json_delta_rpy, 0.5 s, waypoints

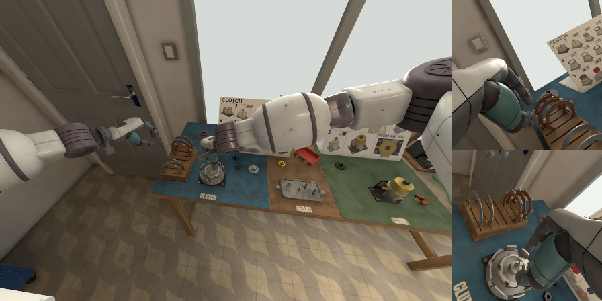R 610 123 127, 1 1 -100, 82 57 1, 27, tips 21 25 153, 22 91 154, 9 55 93. L 648 386 202, 38 -27 -88, -87 22 -44, 13, tips 21 -41 153, 30 -74 154, 6 -75 154. Base. Head 6 46. Camera 184 9 647, 69 8 -72, 11 -99 0

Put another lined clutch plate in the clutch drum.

{"right": {"position": {"x": 0.1, "y": 0.2, "z": -0.4}, "rotation": {"roll": 0.0, "pitch": 0.0, "yaw": 0.1}, "thumb": {"thumb_x": -0.2, "thumb_y": 0.0, "thumb_z": 0.0}, "index": {"index_x": -0.1, "index_y": -0.1, "index_z": 0.0}, "middle": {"middle_x": 0.0, "middle_y": 0.2, "middle_z": 0.1}}, "left": {"position": {"x": 88.8, "y": -3.2, "z": -40.2}, "rotation": {"roll": -25.1, "pitch": 21.1, "yaw": 0.8}, "grip": 0.09, "thumb": {"thumb_x": -0.4, "thumb_y": -0.9, "thumb_z": 1.1}, "index": {"index_x": 0.0, "index_y": 0.2, "index_z": 0.4}, "middle": {"middle_x": 0.0, "middle_y": 0.6, "middle_z": 0.5}}, "base": {"forward": 0.0, "left": -0.1, "turn_left": 0.0}, "head": {"pan": -0.1, "tilt": 0.0}}
